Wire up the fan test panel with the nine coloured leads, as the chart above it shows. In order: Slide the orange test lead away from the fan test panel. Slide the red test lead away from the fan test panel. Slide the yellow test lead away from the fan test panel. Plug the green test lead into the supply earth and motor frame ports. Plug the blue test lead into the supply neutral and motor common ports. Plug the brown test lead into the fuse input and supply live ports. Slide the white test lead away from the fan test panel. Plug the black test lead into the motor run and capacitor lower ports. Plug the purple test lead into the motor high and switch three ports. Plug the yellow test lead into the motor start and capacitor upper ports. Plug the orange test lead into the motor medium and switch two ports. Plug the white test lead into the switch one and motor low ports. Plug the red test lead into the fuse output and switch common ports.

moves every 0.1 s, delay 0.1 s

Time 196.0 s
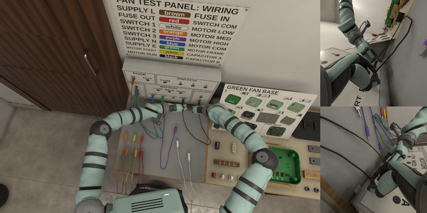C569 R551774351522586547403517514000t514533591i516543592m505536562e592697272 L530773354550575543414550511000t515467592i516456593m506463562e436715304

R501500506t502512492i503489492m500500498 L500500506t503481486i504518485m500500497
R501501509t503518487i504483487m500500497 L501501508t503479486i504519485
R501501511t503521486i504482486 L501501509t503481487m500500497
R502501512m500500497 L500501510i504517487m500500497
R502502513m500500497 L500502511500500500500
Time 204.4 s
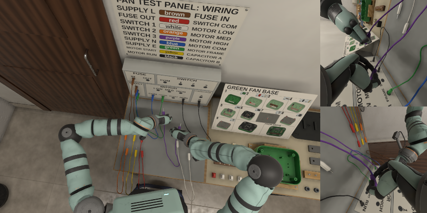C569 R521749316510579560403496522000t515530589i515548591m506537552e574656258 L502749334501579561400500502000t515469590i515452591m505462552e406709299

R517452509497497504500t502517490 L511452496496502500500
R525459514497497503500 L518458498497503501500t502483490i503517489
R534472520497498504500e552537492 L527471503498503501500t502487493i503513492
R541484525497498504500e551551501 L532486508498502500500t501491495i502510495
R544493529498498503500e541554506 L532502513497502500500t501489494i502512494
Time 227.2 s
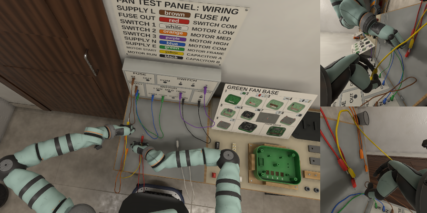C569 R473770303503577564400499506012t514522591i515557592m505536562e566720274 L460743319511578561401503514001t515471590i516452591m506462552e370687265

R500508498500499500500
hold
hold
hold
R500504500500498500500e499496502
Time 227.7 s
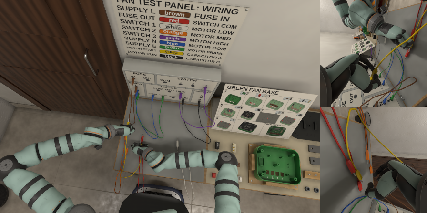C569 R472775303503577564400500505010t514523591i515556592m505536562e566723273 L460743319511578561401503514001t515471590i516452591m506462552e370687265

R500510500500495500500e499497501
R500514501500493500500
R499517501500493500500
R500516499
R500512499
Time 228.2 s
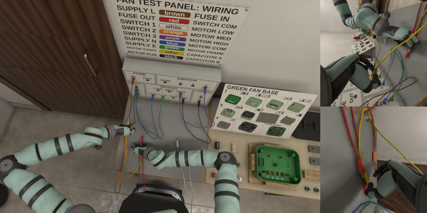C569 R471784304497577564400500495010t514523591i515556592m505536562e565725273 L460743319511578561401503514001t515471590i516452591m506462552e370687265

R501508499
R501504499
R501502499
hold
hold
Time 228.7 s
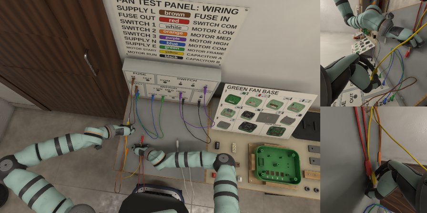C569 R471787304497577564400500495010t514523591i515556592m505536562e565727272 L460743319511578561401503514001t515471590i516452591m506462552e370687265

hold
Rt500504500i500495500
hold
R501498499i500495500
Rt500502500i501495500
Rt500502500i501495500
Rt500500499i500499500
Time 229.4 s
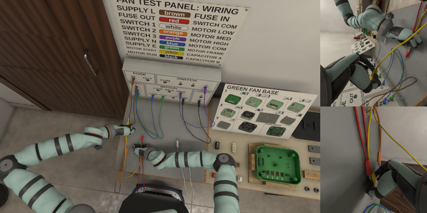C569 R471787304497577564400500495004t515527591i515550592m505536562e565727272 L460743319511578561401503514001t515471590i516452591m506462552e370687265

Rt501504497i501494496m500500499
Rt501511494i502488492m500500497
Rt502516491i503484489
Ri502489493m500500497
Rt501511495i500491496m500500497
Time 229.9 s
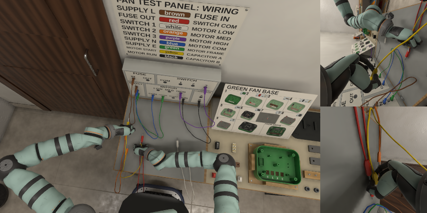C569 R471787304497577564400500495000t515531588i517543589m505537559e565727272 L460743319511578561401503514001t515471590i516452591m506462552e370687265

hold
Rt501511495i502490494m500500498
Rt502512494i502490494m500500498
Ri502489494m500500498
Rt502513493i502489493m500500498
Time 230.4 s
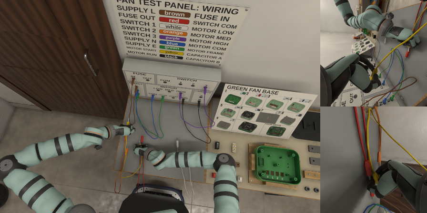C569 R471787304497577564400500495000t515533589i517541590m505537555e565727272 L460743319511578561401503514001t515471590i516452591m506462552e370687265

Rt502514493i503489492
R502496499i503488491m500501499
R505494498t502514492
R510493497500502500500
R515493497500506500500t502512493i503489492
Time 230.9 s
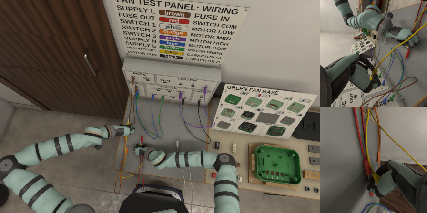C569 R473785304497577564400500495000t515533590i516541591m505538553e567726272 L460743319511578561401503514001t515471590i516452591m506462552e370687265

R519495497500510500500t501509495i502492494
R521498496500512500500i501493495
R519502496501510500500t502511494i502492494
R514506496501506500500t502512493i502490493
R510507497500503500500t502511494i502491494
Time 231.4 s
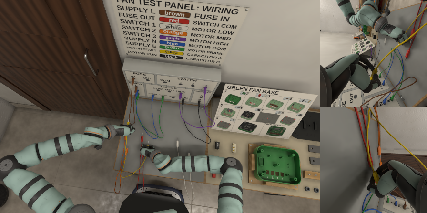C569 R483785302508577564401500512000t515533590i517541591m505538553e574732266 L460743319511578561401503514001t515471590i516452591m506462552e370687265

R506505499t501509495i501493495
R503503499
hold
Rt501510494i501491494
Rt502512493i502490493 L501498499
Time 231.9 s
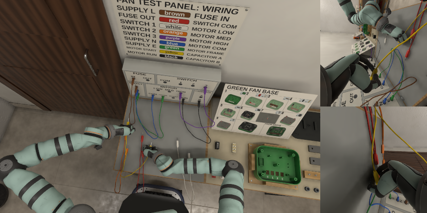C569 R485787302509577564401500514000t515534590i517541591m505538553e575733265 L460743319511578561401503514001t515471590i516452591m506462552e370687265

Rt502514492i502487491
R501499499t503516490i503485489
Rt503517489i504485488
hold
hold
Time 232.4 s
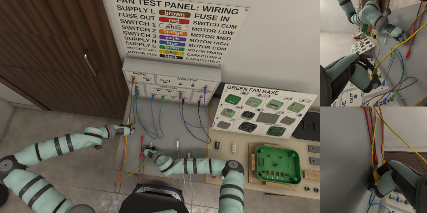C569 R485787302509577563401500514000t514534590i516541591m505538553e575733265 L460743319511578561401503514001t515471590i516452591m506462552e370687265

hold
hold
Lt502492496
Rt503516489i504486488
Rt503515489
Rt503514489i504487488
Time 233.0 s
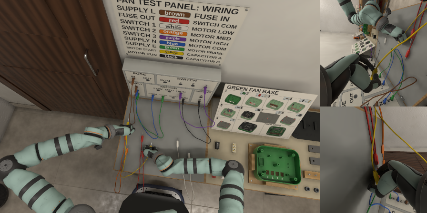C569 R485787302509577564401500514000t514534590i516541591m505538553e575733265 L460743319511578561401503514001t516471590i516452591m506462552e370687265

Rt502506494i502496494m500499503
R501500499t500495499i499509499m500497505
Rt500487501i499517502m500499506
Ri498516503m500500505
Ri499512502m500500505
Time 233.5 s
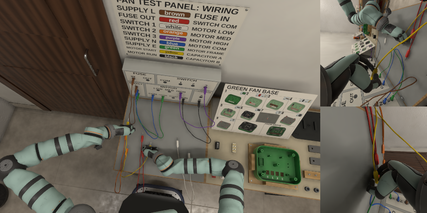C569 R485787302509577564401500514008t514524590i515553591m505537558e575733265 L460743319511578561401503514001t516471590i516452591m506462552e370687265

Ri499508501m500500505
Ri499505501
Rt500503499i500496499m500500501
Rt501511496i502487495m500500498
Rt502518492i504481491
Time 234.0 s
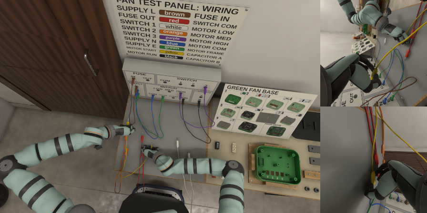C569 R485787302509577564401500514012t514523590i514557591m505536562e575733265 L460743319511578561401503514001t516471590i516452591m506462552e370687265

Rt502516493i503484492m500500497
Rt501509496i500492497m500500497
R501500498t501504499i497496500
Rt501500501i497500502m500500497
Rt501495502i498504502
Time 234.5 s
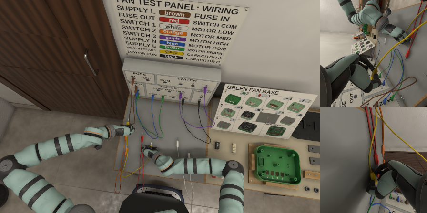C569 R485787302509577563401500514001t515529589i516549589m505536558e575733265 L460743319511578561401503514001t516471590i516452591m506462552e370687265

Rm500500497
Rt500499501i500500501m500501499
Rt500498501i500502501m500500504
Rt499497501i499503501m500499506
Rt499496501i499504501m500500506
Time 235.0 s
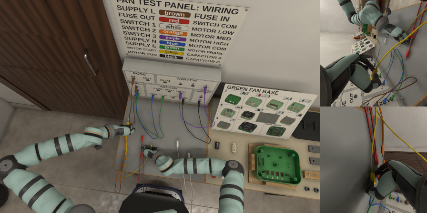C569 R485787302509577564401500514006t515526590i515552591m505536558e575733265 L460743319511578561401503514001t516471590i516452591m506462552e370687265

Rt499496501i499504501
Rt500497501
hold
Ri500502500
R500499499500501500500
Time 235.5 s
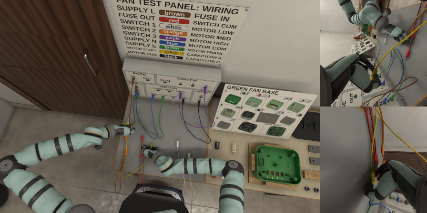C569 R485787302509577564401500514012t514522591i514556592m505537562e575733265 L460743319511578561401503514001t516471590i516452591m506462552e370687265

R499498496500506500500t501500500i500501500
R498498494501511500500t501502499i500498499
R499499495501508500500t501506498i501493498m500500498
R500500497t501510496i502490496m500500497
R501500499t501509497i502491497
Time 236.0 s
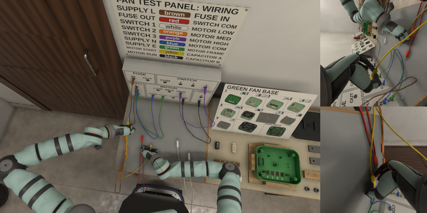C569 R484788300516576562403500525005t515527589i515551590m505537560e572738263 L460743319511578561401503514001t516471590i516452591m506462552e370687265

Rt500497502i499504502m500500502
Rt499494502i498506503
Rt499493502i498507503
Rt500496502i499502502
Rt500503501i500496501
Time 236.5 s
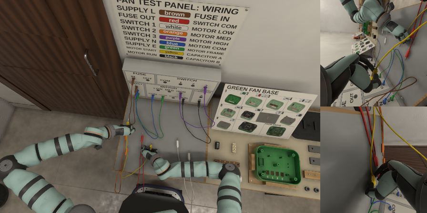C569 R485787300516576563403500525010t514523590i515555591m505537562e572738263 L460743319511578561401503514001t516471590i516452591m506462552e370687265

Rt501504500
Rt501505500i501495500
Ri501494500
hold
Rt500498499i500499499
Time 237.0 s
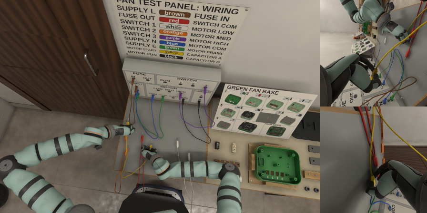C569 R484787300516576563403500525003t514527591i515550592m505537562e572738263 L460743319511578561401503514001t516471590i516452591m506462552e370687265

Rt501506496i502492495m500500499
Rt502514491i503486490m500500497
Rt503518490i504483489
Ri503484490m500500497
Rt502518490i503483490m500500497
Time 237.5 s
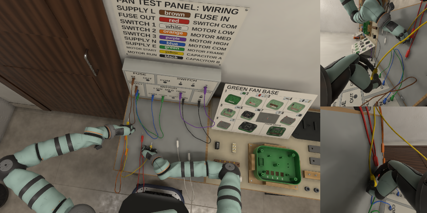C569 R485787300516576562403500525001t515529589i516548590m505537560e572738263 L460743319511578561401503514001t516471590i516452591m506462552e370687265

hold
Rm500500497
hold
hold
R501497499m500500498 L501497499
R501491499 L501496499
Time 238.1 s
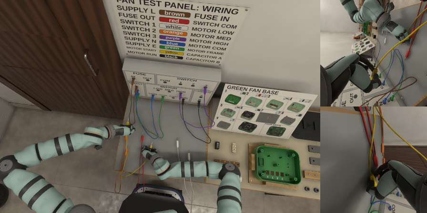C569 R485787300516577562403500525001t515529590i516547591m506537555e572738263 L460743319511578561401503514001t516471590i516452591m506462552e370687265

R501481499t502515491i503485490m500500498 L502493499
R501472499t502511494i502489493m500500498 L502490500
R501463501t501507497i501492496m500501498e503480511 L502486500499500499500
R501456503e503474514 L502483500
R502451505499500502500t501509496i502491495e505471513 L502481501
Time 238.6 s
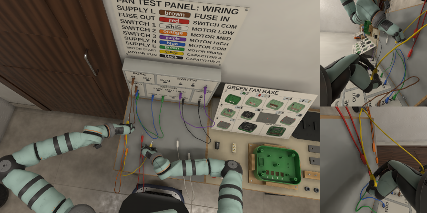C569 R485773301516576562403500525001t515529590i515547591m506537552e574729268 L460738320512579561401504514001t516471590i516452591m506462552e370684264

R503449506499499504500t501511494i502489493e508468511 L502479501499500500500
R503448508499499504500t502513493i503488492 L503478501499500499500
R503448509499499503500t502515491i502486490 L503478501
R503448509499499503500t502516491i502485490 L503478501
R503449509499499504500t501512494i502489494 L503478501499500500500
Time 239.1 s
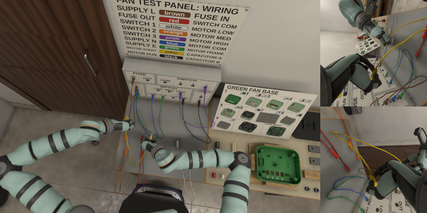C569 R486745305510578561403495523001t516529590i516547591m506538552e578710273 L461727321513579560401505514001t516471590i516452591m506462552e371680263

R508450510499498504500t500507496i501493496 L506479502499500499500
R514451510499498504500i501493496 L512479502499500499500
R525458510499499504500t500508496 L522482502499500499500
R536467511499499504500 L532486503499500499500
R545479510499498504500t501510496i502492495 L541491503499500499500
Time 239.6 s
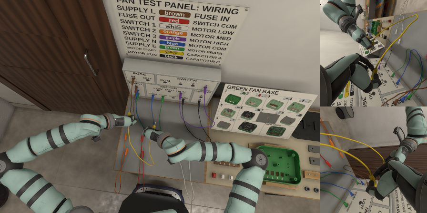C569 R492722311503580560403489521002t515528590i516547591m506538552e586696271 L466718322514580558401507514001t516471590i516452591m506462552e374678267

R550489508499499504500t501512495i502490494 L545495503499500499500t500492496i501508496e531500531
R552495507499499503500t501514493i502488492 L546498503499500499500t500489494i501510494e535500530
R551499506499499503500t502515491i502486490 L546500503499501498500t500487493i501511493e537501528
R550505506499499504500t502517490i502484489 L544506503499501498500t501485492i502513492e537507526
R548512506499498504500i503484488 L541515505498500498500t502484491i501515490e535512523
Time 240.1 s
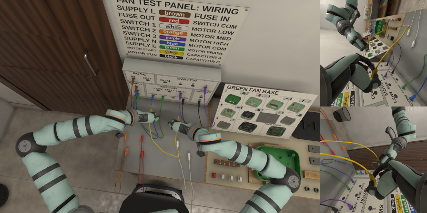C569 R521717316495581558403481518001t515529590i516547591m506538552e610694249 L493716325516582555402509515001t514471590i518452591m506462552e396678286

R541523507499498503500t501513493i502487492 L533526508498500498500t503482489i501516488e530519519
R533532507499499503500t501509496i502491495 L524536510499500498500e525527515
R523539506499499503500t501508497i502492496 L513545511499500498500
R514541506499499503500t501507497i500493496 L505548511498500498500
R509540508499499502500 L501548513498500498500
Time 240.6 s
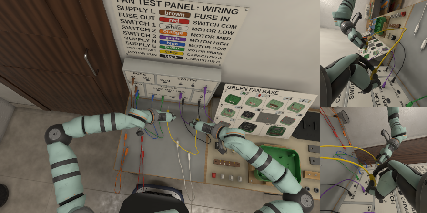C569 R540734320487582556405474516001t515529590i518547591m506538552e616704238 L508735330518584551402512514000t515470590i516452591m506462552e408692293

R508538513499499502500t501508496 L501548515499500498500
R509534521499499503500t501509495i501491495 L503547518499500498500
R511529528499499503500t501511494i502490494 L506544522499500498500
R511523536500499503500t502513493i503488492 L509540526499500499500
R511517542500499503500t502515491i503486490 L510536529499500499500
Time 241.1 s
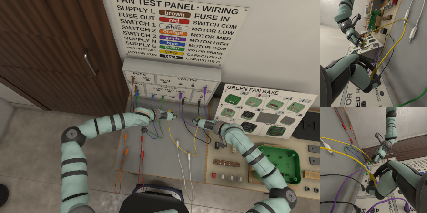C569 R546753332481582554406469514001t515528590i516547591m506538552e609721244 L511761341521585548402516514000t515470589i516452591m506462552e418708295

R509512540499499502500t502517490i503484489 L509527529
R506508534500500501500t502519488i504482487 L506519526500500499500
R503504525 L503511520
R501500517 L501505514
R500498509t502519488 L500501508
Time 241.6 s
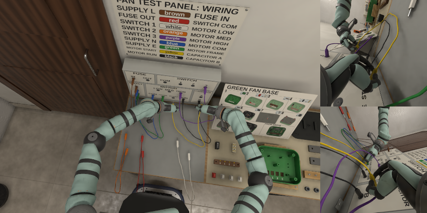C569 R550760350477582553407465513001t516529590i516547591m506538552e596726256 L516774355522586546403517514000t515470589i516452591m506462552e432721293

R499498502
Rt501517490i503483489 Lt503485492i503515490
Rt501513494i503487493 Lt502490495i502511493
Rt500509496i502490495 Lt501494497i501508495
hold
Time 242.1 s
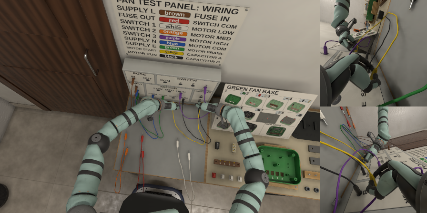C569 R550760352477582553407466513001t516529590i515547592m506538552e595726256 L516774357522586547402517514001t515471590i515452591m506462552e433722293

Rt500510495 L498498498t500493497
R498498498 L497498498i501507496
hold
hold
R499498499
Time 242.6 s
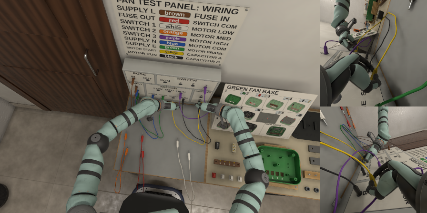C569 R550760352478582553407466513001t515528590i515547592m506538552e595726256 L515774357522586547402517514002t515472590i515452591m506462552e432722293

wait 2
R497498501 L500499499
R495499503 L502500500
R497499503
R498498502 L500498501
R499498502 L500498502
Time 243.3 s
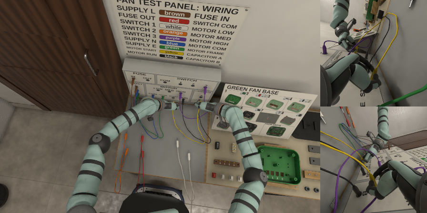C569 R549761354477582553407466513001t515528590i515547592m506538552e593726258 L516775358522586547402517514002t515472590i515452591m506462552e434722292

R500498503 L500498503
R500497503 L499497503
R501497503 L499497503
L499497502
hold
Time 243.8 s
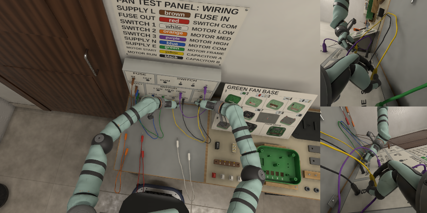C569 R550760356477582553407466513001t515528590i516547592m506538552e591726260 L516775360522586547403517514002t515472590i515452591m506462552e437723292

Lt500490495i502509495
Lt501488494i503511494
R499498500 Lt501485491i503513491
R500498502 L499498500t501487493i503511493
R501498503t501512494i502488493m500500501 L499497503
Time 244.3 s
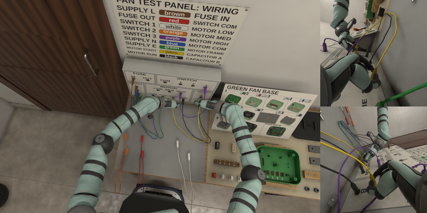C569 R550760356477582553407466513002t515528590i516547592m506538552e591726260 L516774360522586547402517514001t515471590i515452591m506462552e437723292

R502498504t501514493i503486492 L498497504
R502499505t501516491i503484490 L498498505t500485492i503513491
Rt502518490i503483488 Lt500484491i503515490
R500499502t503520488i504481486 Lt501482489i504516488
R500498501t503521487
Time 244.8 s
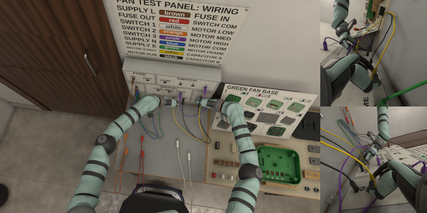C569 R550760358477582553407466513001t515529590i516547592m506538553e589725262 L516774362522586547403517514001t516471590i516452591m506462552e440723292

L499499500
hold
hold
R500498499t502517491i503484489 L499498499t501485492i503514491
R499498498t501507497i501493496 L499498498t500494497i501506497
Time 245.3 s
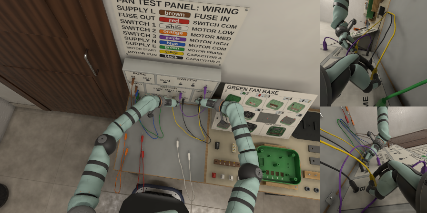C569 R550760358477582553407466513001t515529590i516547592m506538553e589725262 L516774362522586547403517514001t516471590i516452591m506462552e440723292

Rt500499500i500501500 Lt500501500i500499500
R499498496t500499500 L499498496
R499498490t500498500i500502500e507499496 L498498491t500502500i500498500
R499498485t500498499i500502499e512500491 L496498486
R499498483t500497499i500503499e511502490 L496497484i500499500
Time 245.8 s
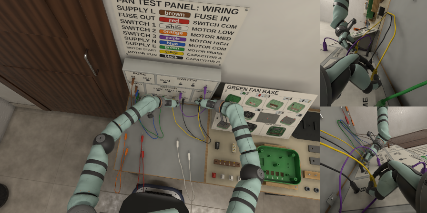C569 R550760355478582553407466513005t515526591i515549592m506538553e593725258 L516774360522586547402517514004t515473590i515450591m506462552e434722292

R499498485t500498500i500503500m500500501e508502493 L497497486i500498500m500501502
Rt500501500m500499504 L498498491m500501505
R499499497i499501500m500500505 Lt499500501i499498501m500500506
Rm500500505 Lm499500506
Rt500501500m500500505 L499498499m499500505
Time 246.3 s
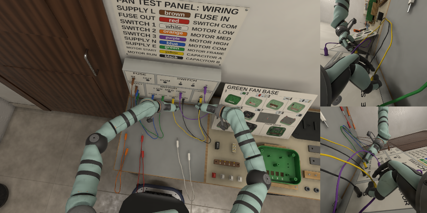C569 R550760351478582553407466513007t515526590i515552592m506537556e596726255 L515774355522586547402517514005t515474590i515448591m506463556e431722292

Rt500502500i501497500m500499505 Lt500497500i500503500m500500504
R499498499t500504500i501495500 Lt500495500i501505500m500500503
R499498500i501495500 L499497499i501505500
Rt500503500i500495500 L499498500t500496500i501505500
R499498500t500503500i500495499 L499498500i500505500
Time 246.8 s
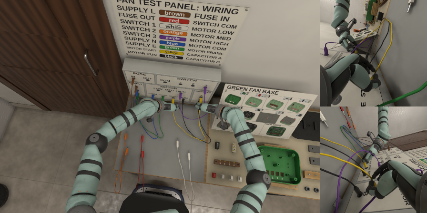C569 R550760351477582553407466513000t515529590i516548592m506536562e596726256 L515774356522586547402517514000t515469591i516452592m505463562e431722292

R500498500t500503500i501495499 L499498500t500497500i500505500
R500498500t500503500i501495499 L500498500t500497500i501505499
R499498500t500504500 L500498500t500496500i501505499
R499498501i500495499 Lt500500499i501503498
Rt500500499i500499499 L499499501t500492495i501508494m500500499
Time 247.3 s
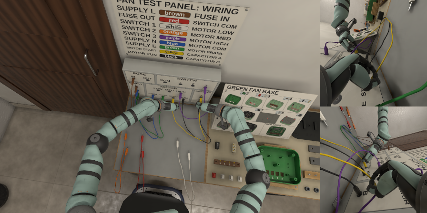C569 R550760351477582553407466513000t515532591i516544592m506536563e596726256 L515774356522586547403517514000t515468591i516456593m505463562e432722292

R500499502t501508495i502492494m500500499 L499499502t502484489i503515488m500500497
R500500504t502516490i504485489m500500497 L500500504t503479486i504519484
R500500506t503521486i505481485 L501500506m500500497
R500500508m500500497 L500500507m500500497
R501501510500500500500m500500497 L500501509
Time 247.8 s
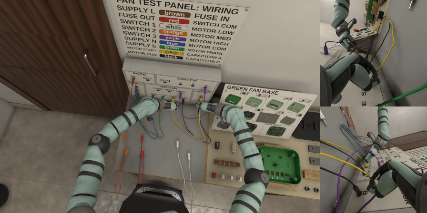C569 R550760352477582553407466513000t515532590i516542591m506537560e593726258 L516774357522586547403517514000t515467590i516457591m505463559e435723292

R501501511 L500502510m500500497
R501502510m500500497 L500502511
R501501508 Lm500500498
Rm500500497 Lm500500498
Lm500500498
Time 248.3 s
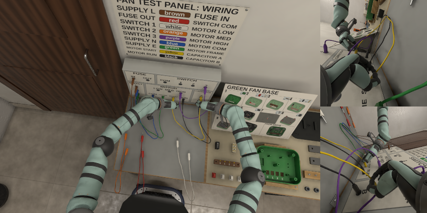C569 R550760354477581553407466513000t515532590i516542591m506537556e591726260 L516774359522585547403517514000t515467590i516457591m505463556e438724291

Rm500500498 Lm500500498
R501501507i504483486 Li504518486
R500500503t501514492i502489492m500500501 L500500503t502486492i503512491m500500501
R499499499t500502498i500502498m500500504 L499499498t500499498i500498498m500502503
R499499498t499492501i498512500m500500505 L499499497t499508501i498489500m500500508
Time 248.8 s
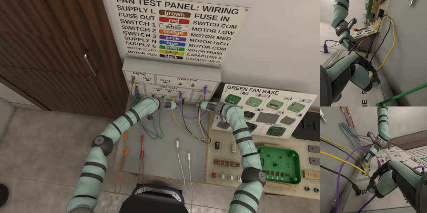C569 R550760354478581554407466513000t515532590i516543591m506537554e592726259 L516774359522585547402517514000t515467590i516457591m505463554e437723292

R500497497t499490501i498513500m499500505 L499498498t499510501i498487500
R500494495t499489502i498513502m499500505 L498494495t499511502i498488502
R500491490t499495500i499505501 L497490492t499505501i499495501m500500502e492493503
R499489482t500499500i500500501 L497490492t500501500i500499500e493493503
R497489474t500501500i500498500 L498493492i500501500m500500501e496496502
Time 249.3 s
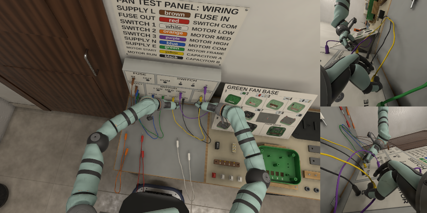C569 R550758350478582553407466513012t514522591i514557592m505536562e598725254 L515772357522585547402517514011t514477591i514443592m505464562e431720293

R497489464 L497493493
R496487455e529490470 L497491492i500501500
R493486450e528486468 L496491490
R491486449e524484469 L494491488
R484489451500499500500 L489491481
